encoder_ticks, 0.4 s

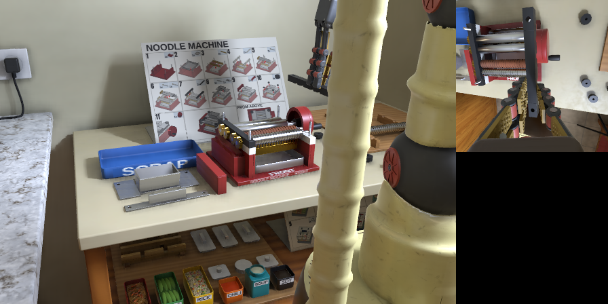R joints 19 -4 25 94 13 71 -28, 494 -91 214, -2 23 -97, 8 -97 -23, 16. Torso joints 119. Camera -359 430 432, 87 -30 -38, -32 -95 0
2260,1997,2327,3122,2197,2860,1727,16,119

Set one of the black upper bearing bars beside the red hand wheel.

2356,2020,2352,3129,2186,2828,1626,10,119
